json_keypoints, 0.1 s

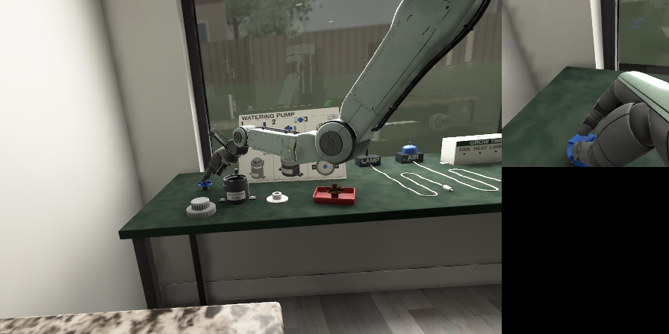R 856 -54 831, 48 46 -75, 69 -72 0, 0, tips 20 42 148, 22 70 150, 8 53 86, -13 49 77. Base. Camera 83 564 1104, 63 -73 -25, -77 -63 -9
{"arm": {"points": [799.1, -109.4, 921.1, 849.4, -46.6, 831.5, 863.4, -61.1, 831.4], "thumb": [19.5, 42.3, 147.9], "index": [21.5, 70.5, 149.6], "middle": [8.3, 52.7, 85.9], "ring": [-13.4, 48.6, 76.7]}, "base": [0.0, 0.0, 0.000]}

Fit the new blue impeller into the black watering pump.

{"arm": {"points": [799.1, -109.4, 926.9, 849.5, -46.7, 837.3, 863.4, -61.1, 837.3], "thumb": [20.7, 51.1, 145.6], "index": [23.3, 62.4, 147.2], "middle": [8.3, 52.7, 81.9], "ring": [-13.4, 48.6, 73.7]}, "base": [-0.1, 0.0, 0.000]}
